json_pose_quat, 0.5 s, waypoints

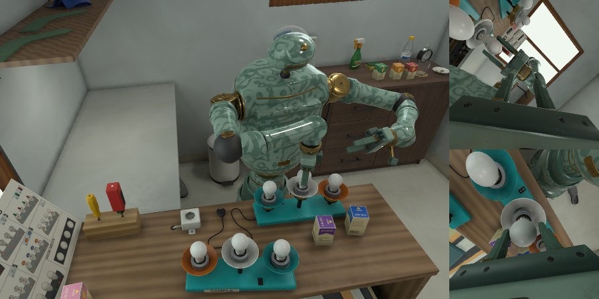R 370 -36 191, 0 -1 -100, -85 53 -1, 58. L 400 117 304, 2 -100 0, 50 1 87, 42. Base. Camera 1064 -539 949, -76 22 -61, 31 95 -3
{"right": {"position": [0.370, -0.036, 0.191], "rotation": [0.000, -0.483, 0.876, -0.003], "gripper": 0.058}, "left": {"position": [0.400, 0.117, 0.304], "rotation": [0.684, 0.681, 0.189, -0.178], "gripper": 0.042}, "base": [0.000, 0.000, 0.000]}

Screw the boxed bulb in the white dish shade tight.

{"right": {"position": [0.369, -0.036, 0.191], "rotation": [-0.001, -0.861, 0.508, -0.001]}, "left": {"position": [0.399, 0.117, 0.304], "rotation": [0.684, 0.682, 0.188, -0.179]}}
